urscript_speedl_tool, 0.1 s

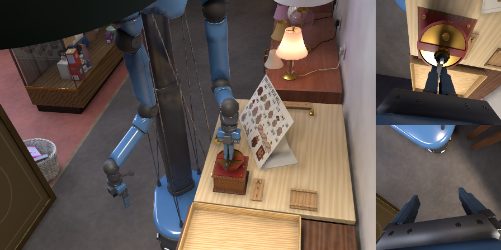R -480 1409 1253, 0 100 0, 71 0 -71, 94. L 60 1111 1190, -7 97 -25, 97 1 -24, 11. Base. Camera 2111, -6 61 79, 99 10 0

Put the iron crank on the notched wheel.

speedl(in_tool([0.000, 0.000, 0.000, 0.00, 0.00, 0.00]), a=5) # right
rq_move(0) # right
speedl(in_tool([0.000, 0.000, 0.000, 0.00, 0.00, 0.00]), a=5) # left
rq_move(198) # left
set_base([0.000, 0.000, 0.00])
